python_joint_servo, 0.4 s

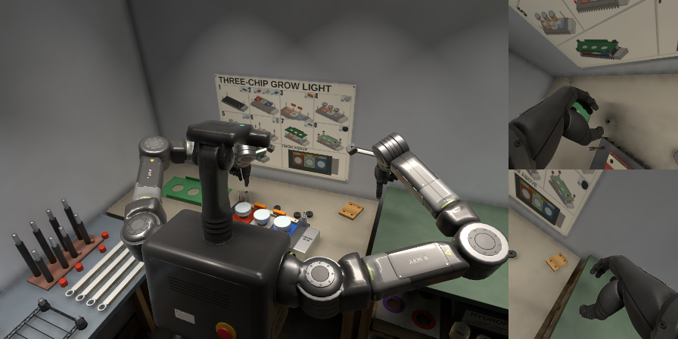R joints 110 62 -80 107 -106 81 -134, 540 -295 232, 0 0 -100, 100 -3 0, 66, tips 15 6 124, 24 87 126, 6 87 126, -10 40 66, -21 39 60. L joints 111 34 -108 90 64 -86 102, 609 219 106, -2 0 -100, -73 -69 1, 33, tips 15 -23 125, 24 -71 125, 6 -71 125, -10 -41 66, -22 -39 60. Torso joints 188. Base. Camera -409 -324 896, 76 37 -54, 39 -92 -7
right.servo_j([1.923, 1.085, -1.403, 1.869, -1.852, 1.421, -2.332])
right.gripper.move(0.066)
right.move_thumb(0.015, 0.006, 0.124)
right.move_index(0.024, 0.087, 0.126)
right.move_middle(0.006, 0.087, 0.126)
right.move_ring(-0.010, 0.040, 0.066)
right.move_little(-0.021, 0.039, 0.060)
left.servo_j([1.944, 0.587, -1.880, 1.576, 1.123, -1.509, 1.781])
left.gripper.move(0.033)
left.move_thumb(0.015, -0.023, 0.125)
left.move_index(0.024, -0.071, 0.125)
left.move_middle(0.006, -0.071, 0.125)
left.move_ring(-0.010, -0.041, 0.066)
left.move_little(-0.022, -0.039, 0.060)
torso.move(0.188)
base.move(0.000, 0.000, 0.000)

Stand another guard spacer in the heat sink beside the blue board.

right.servo_j([1.922, 1.086, -1.403, 1.870, -1.852, 1.420, -2.332])
right.move_ring(-0.010, 0.040, 0.065)
left.servo_j([1.883, 0.573, -1.908, 1.555, 1.069, -1.452, 1.822])
left.move_thumb(0.015, -0.024, 0.125)
left.move_little(-0.021, -0.039, 0.059)
